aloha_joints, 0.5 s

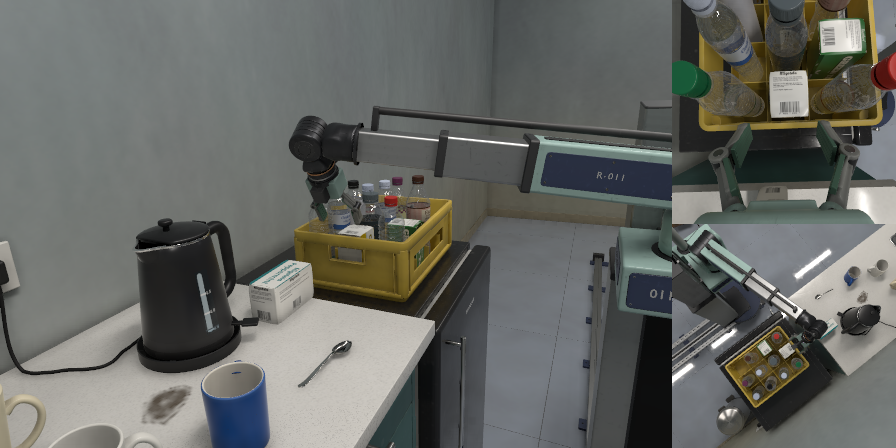R joints 76 97 134 134 -29 -104 99, 114 -700 137, -49 0 -87, 1 100 0, 80. Torso joints 661. Base. Camera 1062 -194 455, -84 -46 -30, -46 88 -6
[1.324, 1.700, 0.134, 0.134, -0.511, -1.808, 1.728, 0.84, 0.661, 0.000, 0.000, 0.000]

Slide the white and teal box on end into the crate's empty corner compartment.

[1.428, 1.767, 0.140, 0.140, 0.194, -1.739, 1.758, 0.84, 0.661, 0.000, 0.000, 0.000]
